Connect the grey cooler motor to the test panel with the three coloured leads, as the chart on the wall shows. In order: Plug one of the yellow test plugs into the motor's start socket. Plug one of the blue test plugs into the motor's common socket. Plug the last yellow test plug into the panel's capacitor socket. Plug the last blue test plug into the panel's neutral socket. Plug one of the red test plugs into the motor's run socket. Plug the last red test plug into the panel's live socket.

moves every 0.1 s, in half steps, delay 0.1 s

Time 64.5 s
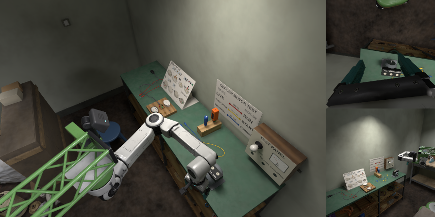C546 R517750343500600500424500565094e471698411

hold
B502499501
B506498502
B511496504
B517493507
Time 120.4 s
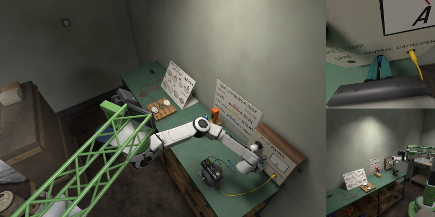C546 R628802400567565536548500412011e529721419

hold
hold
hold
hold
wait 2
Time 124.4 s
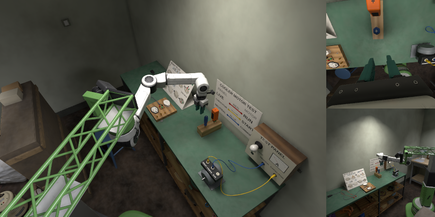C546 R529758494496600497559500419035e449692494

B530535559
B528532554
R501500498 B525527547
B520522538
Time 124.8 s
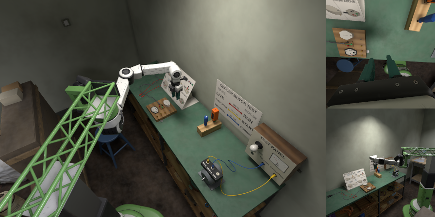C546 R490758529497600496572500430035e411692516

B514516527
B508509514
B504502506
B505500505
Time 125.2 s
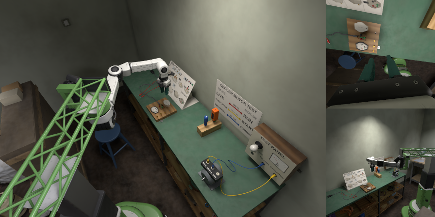C546 R477758538497600496575500434035e399692522

B510499509
B515499514
B519499518
B523498522
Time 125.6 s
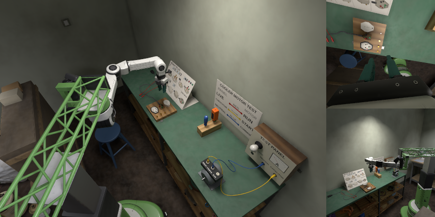C546 R471758547497600496577500437035e394692526

B527498526
B530498529
B532498532
B535498534
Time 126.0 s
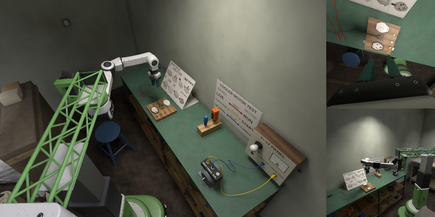C546 R456758566497600496582500443035e383692538

B536499534
B536499534
B535498534
B533498533
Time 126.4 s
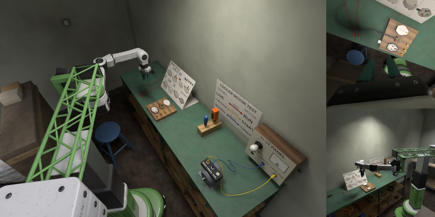C546 R435758587498600496588500452035e365692552

B531499530
B528499527
B524499524
B520499519
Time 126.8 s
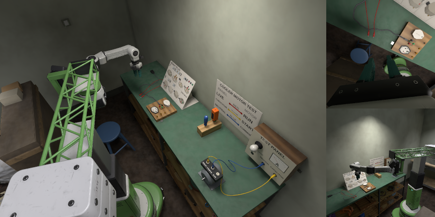C546 R416758604498600495592500460035e348692563

B516499514
B510499510
B505499505
hold
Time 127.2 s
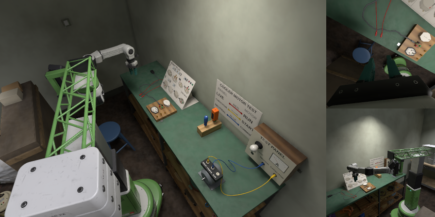C546 R407758611498600495593500464035e339692568

hold
hold
hold
R502518501
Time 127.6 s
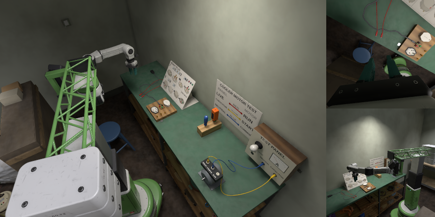C546 R407758611498600495593500464035e339692568

R503540503
R507564506
R510578507e518544509
R514592508e519550508
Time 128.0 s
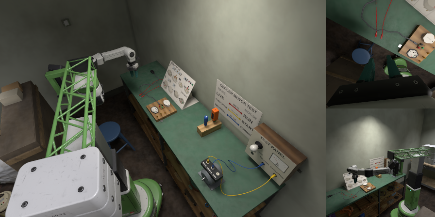C546 R408768612498600495593500464035e340697569

R514600508e525554507
R514604508e527562506
R514600508500498500500e527560502
R513602506e531562501
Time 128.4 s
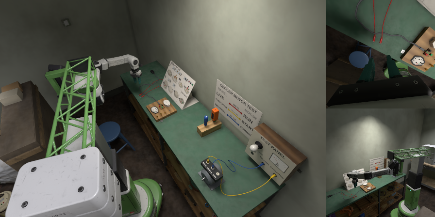C546 R411789613498600495593500464035e345708571

R512602508e530560496
R510602507e533562495
R509600505e533562493
R505590504e528556489
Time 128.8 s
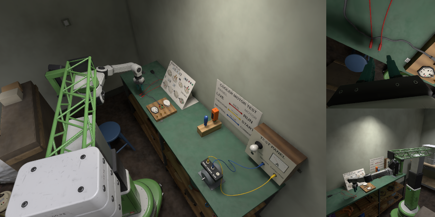C546 R413810615498600494594500465035e353721570

R504576501e528548491
R501556502e521534492
R502540501
R500520500
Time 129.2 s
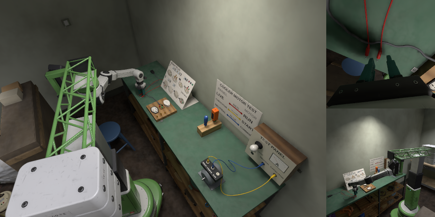C546 R414825615498600495594500465035e359731569

hold
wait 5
R500498500
hold
hold
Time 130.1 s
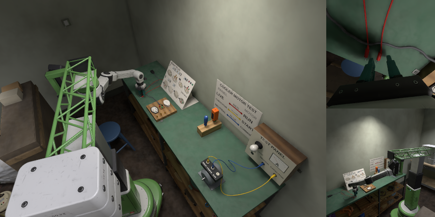C546 R414827615498600495594500465035e359733568

hold
R499504502500504500500
R499508504500508500500
R501510502500512500500
R501512502500512500500
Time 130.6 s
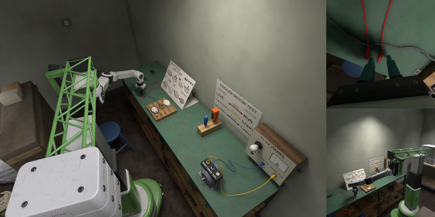C546 R414828616498600495592500461035e360734568

R501518502500510500500
R499522502500508500500
R500522500
R500518500
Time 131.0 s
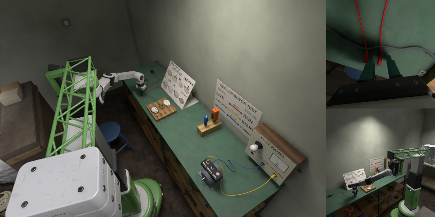C546 R414832616497600495589500455035e362736567

R500512500
R500508500
hold
hold
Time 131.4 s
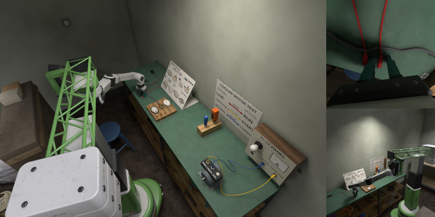C546 R414834616497600495589500455035e364738566

R500502500500500500465
hold
hold
hold
hold
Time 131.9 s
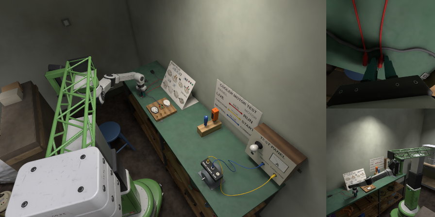C546 R414834616497600495589500455019e364738566

hold
R499502498
hold
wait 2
R499480498500500500500
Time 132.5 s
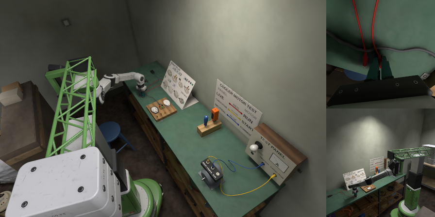C546 R414834616498600495589500455011e364738566

R499454498
R500422500502500499500e464446517
R502404501505498497500e459432519
R502392501507498498500e458424517
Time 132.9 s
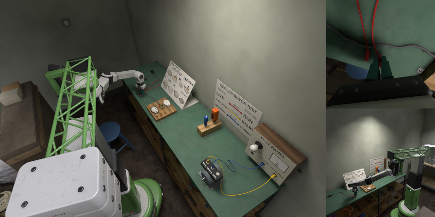C546 R414826616498600496589500455011e359733568

R502386499507498498500
R503384497507498498500
R501384498507498496500
R501384498509498496500e466426501
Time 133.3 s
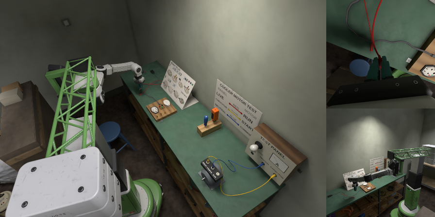C546 R414803616500600502590501456011e350717571

R498384499509498496500e469420499
R500384500509498496500
R498386501511498497500
R498392499511498497500e476436489
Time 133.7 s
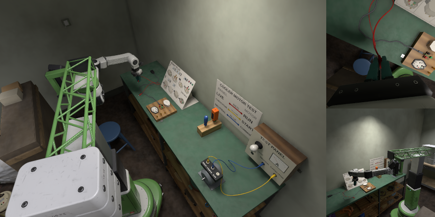C546 R414779616502600509590502457011e343702570

R498404499509498496500e481440488
R498426499507498498500e486456490
R499448502505498497500e492472493
R500474500e495486496
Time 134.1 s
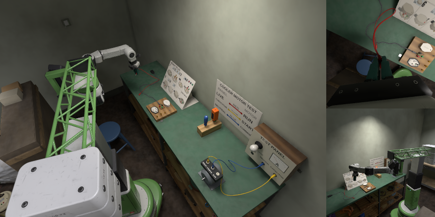C546 R414759616504599517591503459011e339690568

hold
hold
hold
hold
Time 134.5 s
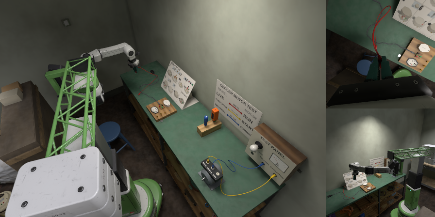C546 R414755616505598517591503459011e338688567

hold
hold
hold
hold
